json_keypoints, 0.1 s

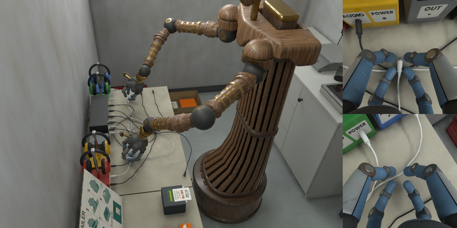R 750 -324 51, 42 -26 -87, -89 -27 -35, 30, tips 0 -24 179, 24 0 179, 0 25 179, -25 0 179. L 784 260 30, 51 -5 -86, 55 -76 36, 30, tips 0 25 179, 25 0 178, 0 -25 178, -25 0 178. Base. Camera 723 1539 1381, -12 -76 -63, -99 15 1
{"right": {"points": [699.5, -292.0, 154.7, 772.4, -317.0, 59.4, 728.0, -330.6, 41.9], "thumb": [0.0, -24.5, 178.6], "index": [24.3, 0.3, 179.2], "middle": [-0.2, 24.8, 179.1], "ring": [-24.7, -0.3, 179.0]}, "left": {"points": [722.9, 265.6, 133.7, 797.4, 241.1, 39.5, 770.0, 279.2, 21.3], "thumb": [0.0, 25.1, 178.5], "index": [24.6, -0.3, 178.1], "middle": [0.3, -24.8, 178.3], "ring": [-24.8, 0.2, 178.4]}, "base": [0.0, 0.0, 0.000]}

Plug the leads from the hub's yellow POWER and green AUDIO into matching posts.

{"right": {"points": [693.0, -297.0, 159.6, 761.2, -333.0, 64.3, 714.7, -339.6, 46.7], "thumb": [0.0, -25.1, 179.4], "index": [24.7, 0.3, 179.3], "middle": [-0.2, 25.3, 179.3], "ring": [-25.2, -0.3, 179.0]}, "left": {"points": [707.3, 267.9, 133.9, 788.9, 241.3, 45.8, 761.1, 281.5, 24.2], "thumb": [0.0, 26.1, 178.5], "index": [26.4, -0.3, 178.2], "middle": [0.3, -26.6, 178.4], "ring": [-26.3, 0.1, 178.5]}, "base": [0.1, 0.0, 0.000]}
